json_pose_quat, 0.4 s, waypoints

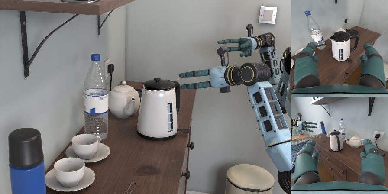R 335 -296 289, 72 70 -7, 69 -72 -6, 112, tips 19 -66 131, 19 66 131, -19 66 131, -19 -66 131. L 453 168 273, 72 -62 -30, -66 -75 -4, 112, tips 19 66 131, 19 -66 131, -19 -66 131, -19 66 131. Camera 421 1395 626, 16 -93 -33, -98 -18 3
{"right": {"position": [0.335, -0.296, 0.289], "rotation": [0.274, -0.685, -0.256, -0.624], "gripper": 0.112, "thumb": [0.019, -0.066, 0.131], "index": [0.019, 0.066, 0.131], "middle": [-0.019, 0.066, 0.131], "ring": [-0.019, -0.066, 0.131]}, "left": {"position": [0.453, 0.168, 0.273], "rotation": [0.192, 0.751, -0.296, 0.558], "gripper": 0.112, "thumb": [0.019, 0.066, 0.131], "index": [0.019, -0.066, 0.131], "middle": [-0.019, -0.066, 0.131], "ring": [-0.019, 0.066, 0.131]}}

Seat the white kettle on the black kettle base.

{"right": {"position": [0.335, -0.296, 0.184], "rotation": [0.273, -0.685, -0.257, -0.625]}, "left": {"position": [0.453, 0.168, 0.169], "rotation": [0.191, 0.751, -0.296, 0.559]}}
